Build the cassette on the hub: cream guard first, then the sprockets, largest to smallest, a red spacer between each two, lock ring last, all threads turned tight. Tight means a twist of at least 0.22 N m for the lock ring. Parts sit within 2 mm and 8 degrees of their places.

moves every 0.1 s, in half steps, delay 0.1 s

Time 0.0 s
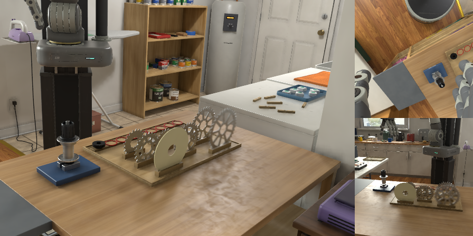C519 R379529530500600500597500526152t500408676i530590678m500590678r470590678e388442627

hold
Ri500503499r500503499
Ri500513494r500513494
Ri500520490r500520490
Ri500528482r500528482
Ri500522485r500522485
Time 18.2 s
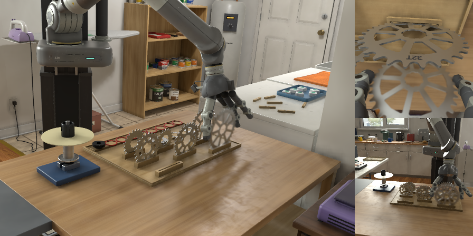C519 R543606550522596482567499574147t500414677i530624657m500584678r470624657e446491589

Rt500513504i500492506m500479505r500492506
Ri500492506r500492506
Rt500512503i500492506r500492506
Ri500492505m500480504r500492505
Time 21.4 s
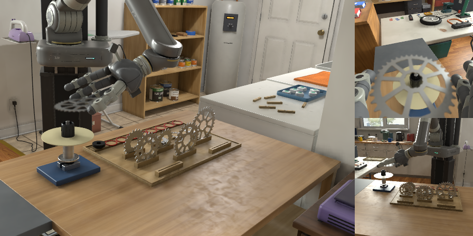C519 R438579502424543451448507585143t500415677i530597676m500582680r470597676e439483589

R473544489500492514500e509534481
R491528497
R497512500500498500500
hold
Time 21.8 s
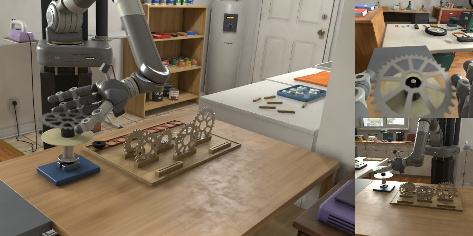C519 R431588499423534446442500581143t500415677i530597676m500582680r470597676e441490585

hold
hold
hold
R500498500500500497500
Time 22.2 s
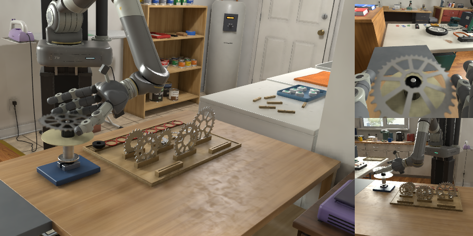C519 R431589499424534445441500581143t500415677i530597676m500582680r470597676e441490585

R500500500504500495500
R500502500505500494500
R500504500505500494500
R500508500502500496500
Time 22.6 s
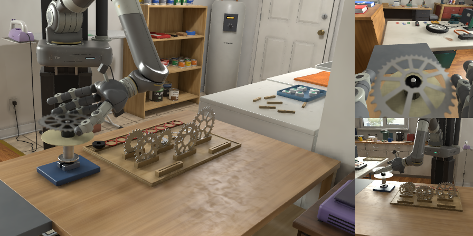C519 R431589499425538446441500581143t500415677i530597676m500582680r470597676e440489585

R498510501
R498510501
R500510500m500480503
R502512496t500504501
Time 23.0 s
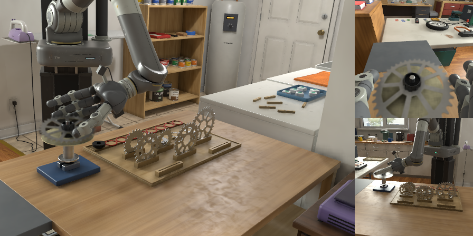C519 R430591499425540446442500581130t500424680i530597676m500577682r470597676e439489584

R504514495t500503500m500483502
hold
Rt500502500
R500500500500500500500m500484502
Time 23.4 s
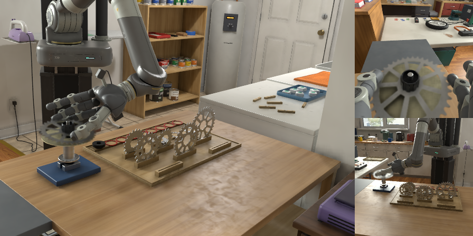C519 R430593499425540447442500581123t500428680i530597676m500574682r470597676e440490584

Rt500501500
Rt500502499m500485501
Rm500486501
Rm500486501
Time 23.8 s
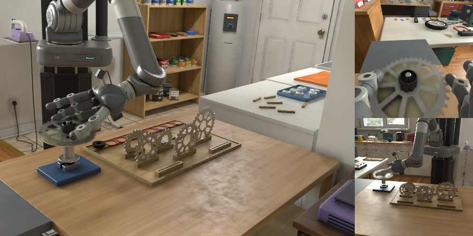C519 R430593500425539447442499582117t500430680i530597676m500571682r470597676e440490584

Rt500502500m500486501
Rt500502500
R505502497t500498500i500504498m500491501r500504498
R505504497t500487499i500514492m500506500r500514492
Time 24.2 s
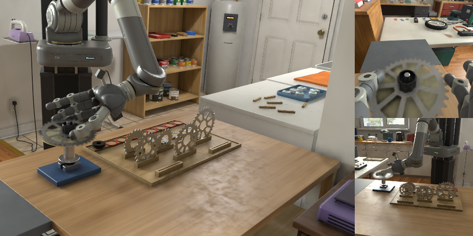C519 R429593500425539447442499582114t500432680i530597676m500569682r470597676e440490584

R505504497t500480498i500524484m500519498r500524484
R503504498t500478496i500521485m500521496r500521485
R500504500
Ri500508493r500508493
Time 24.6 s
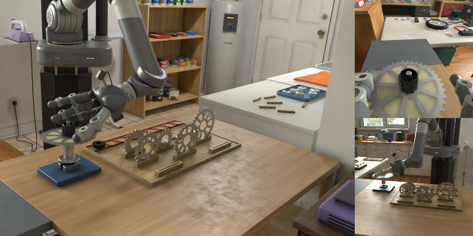C519 R430594499425540447442499581146t500415678i530617663m500584680r470617663e440491584

R499502498
hold
R500500500i500501499r500501499
hold
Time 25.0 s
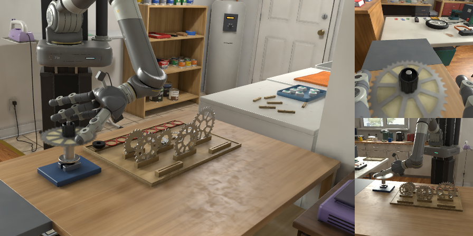C519 R430594499425540447442499581152t500407676i530624657m500591678r470624657e440491583

Rt500502500m500498500
R500492500t500510500m500489500
R501480502t500512500m500487500
R508466511502500496500t500511500m500488500
R518456526504502492500t500509500m500489500
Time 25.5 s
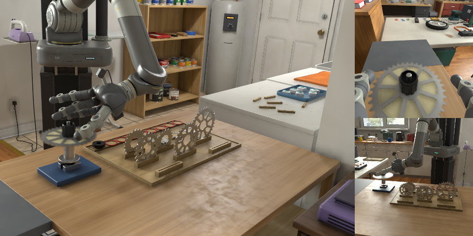C519 R430592500425540447442500581138t500417676i530624657m500579678r470624657e440490584

R533460548508504487500t500508500m500488500
R546472566511504480500t500506500m500488500
R554488577512504479500t500506499m500489500
R556498580512506479500t500507499m500488500e485468520
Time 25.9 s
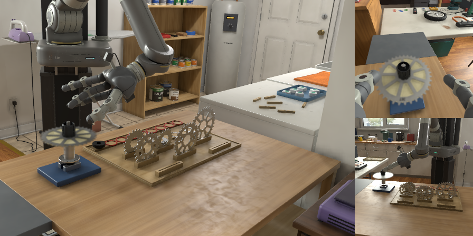C519 R439584511430552451443501582116t500426677i530624657m500565678r470624657e436479590

R559506581512506479500t500508499m500488500e486476515
R558510579514506478500t500509500m500488500
R559512581514506478500t500509500m500488497
R557514582514504478500t500509500m500488492
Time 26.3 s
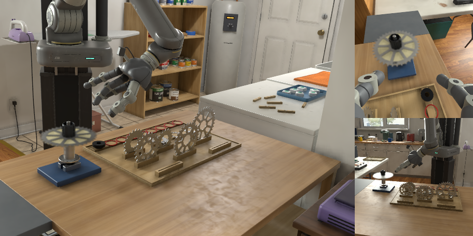C519 R452586529438566459447502585094t500434676i530624657m500551678r470625657e434473594

R559516581512504479500t500510500m500488487
R556518580511506478500t500510500m500489485
R558520579513506476500t500510500m500496493
R557518578514504478500t500509498m500497495
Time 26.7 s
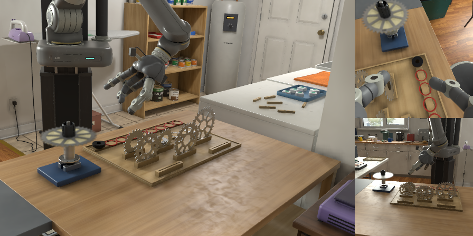C519 R465590547448579467450504587067t500445676i530625657m500535663r470625657e433470597

R555520579514504478500t500512491
R556524580514504478500t500512487
R555524579513504476500t500512484e494500492
R554526577513504476500t500507496i500499501m500497498r500499501
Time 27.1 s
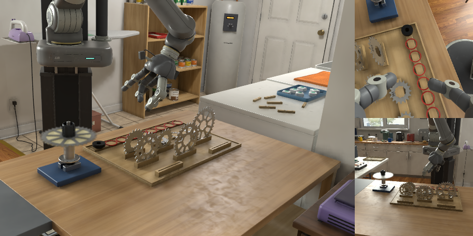C519 R478595565461589476453503588051t500459667i530624657m500534661r470624657e432468599

R555528576516506477500t500495504i500501500m500500499r500501500
R557530578516506477500t500498502
R554532577513504476500t500501494
R552534578513504476500t500504497i500498502m500497500r500498502
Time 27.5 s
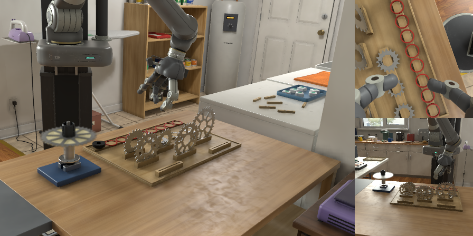C519 R490601582475596486457502590049t500460664i530626656m500533660r470626656e432470597

R553536575513504476500t500499500i500499501m500500501r500499501
R553542573514504478500t500501498
R546550563512504479500
R538556554511502480500m500501500
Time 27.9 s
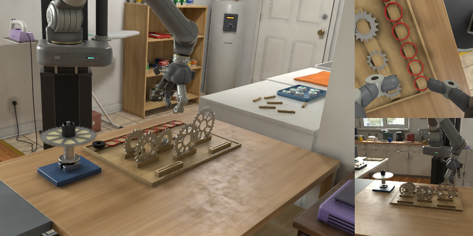C519 R500608596489599494460501592046t500462661i530624657m500532660r470624657e435473595

R525548536509502484500
R513536518506502491500
R503520505504500495500
hold
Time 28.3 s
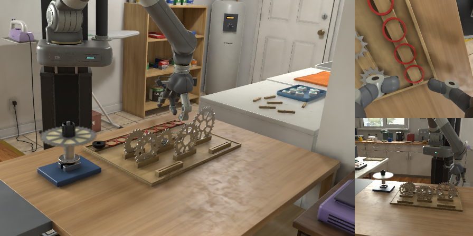C519 R507619605499600500462500592045t500464658i530624657m500533660r470624657e439479593

R498502501
hold
hold
R499504498
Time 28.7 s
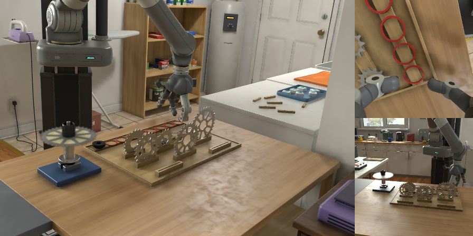C519 R507619605500600500461500592045t500464658i530624657m500533660r470624657e439479592

R499508498
R500514500
R498522501
R498520501
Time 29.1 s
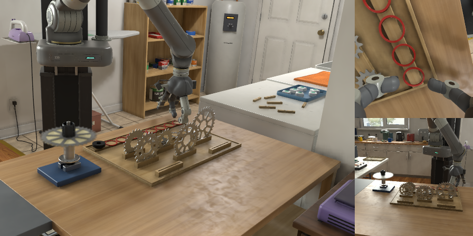C519 R507622605500600500461500592045t500464658i530624657m500533660r470624657e440480592

R500514500
hold
R500502500
hold
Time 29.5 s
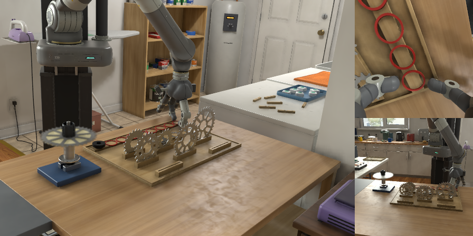C519 R506624605500600500461500592045t500464658i530624657m500533660r470624657e442482592

hold
Rt500504500m500494500
Rt500510500m500488500
Rm500488500
Rt500505500m500499500
Rt500502499i500499501m500498498r500499501
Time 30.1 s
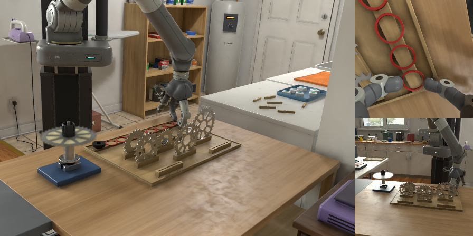C519 R507624605500600500461500592032t500470659i530624657m500526661r470624657e442482592

R497502500t500502498i500495504m500496497r500495504
Ri500492506r500492506
R500498500i500492506r500492506
R499490498i500492506r500492506
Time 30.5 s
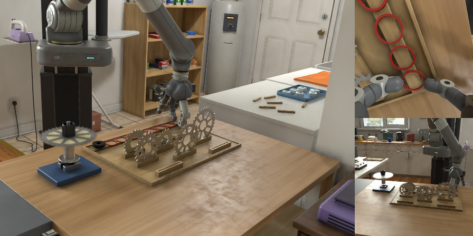C519 R506624605500600500461500592032t500470658i530618662m500526660r470618662e441482592

R497476495i500492505r500492505
R491460487500504500500i500492505r500492505
R477444467500506500500i500492505r500492505
R462436446500510500500
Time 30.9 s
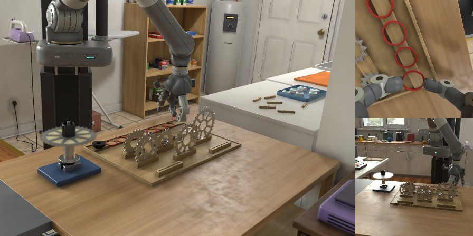C519 R505618603500600500463500593032t500470658i530609668m500526660r470609668e438479592

R449438426500512500500i500496503r500496503
R439444413500512500500
R433452408501514502500
R434456405501514502500
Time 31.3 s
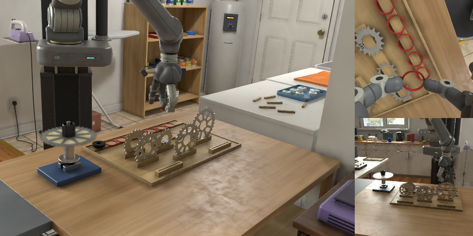C519 R493605586501600500471500596032t500470658i530605672m500526660r470605672e423469591

R432458403500514500500
R432462403500514500500
R432464403498514501500
R432466403498514501500
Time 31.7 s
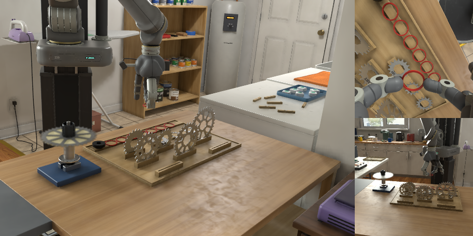C519 R478596565501600500482500598032t500470658i530604672m500526660r470604672e407464589

R432468403501514502500
R430470400501514502500
R430472400498514501500e455508488
R431474402498514501500
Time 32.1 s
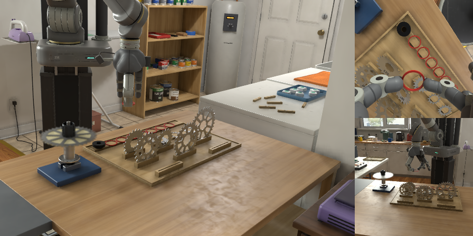C519 R463589543500600500492500600032t500470658i530604672m500526660r470604672e396463588

R431476402498514501500
R430478400500514500500
R429482398500514500500
R430486400498514501500
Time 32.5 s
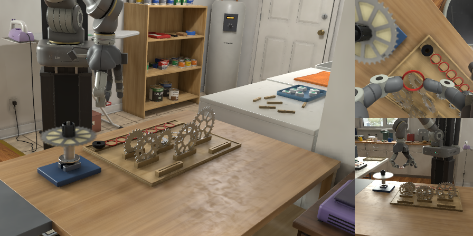C519 R448583522500600501503499600032t500470658i530604672m500526660r470604672e387466584

R431496402498514501500
R437506410498512501500
R451522429498510501500
R468530454497508500500
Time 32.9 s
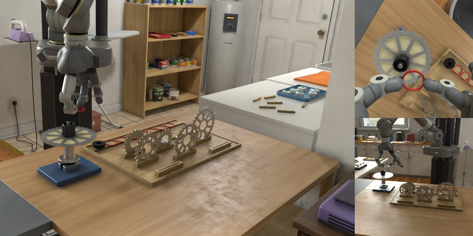C519 R433583501500600501513499599032t500470658i530604672m500526660r470604672e384474577

R487526478
R495518493
hold
hold
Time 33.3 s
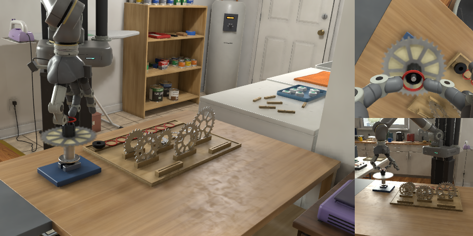C519 R430588497500600500515500599032t500470658i530604672m500526660r470604672e383479573

R500500500
hold
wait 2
R500502500503500500500
R500506500
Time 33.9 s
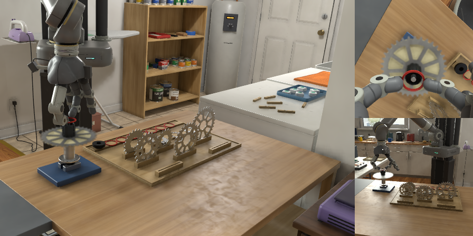C519 R430588497500600500515500599032t500470658i530604672m500526660r470604672e383479574

R500508500
R500510500
R500510500
R500510500
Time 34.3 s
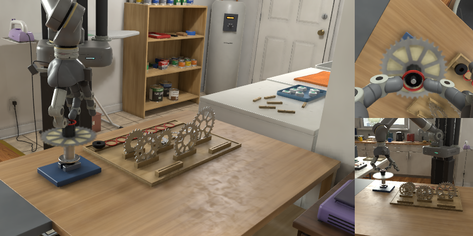C519 R430590497500600501515499599032t500470658i530604672m500526660r470604672e383480573

R500512500
R500516500
R500520500
R500522500
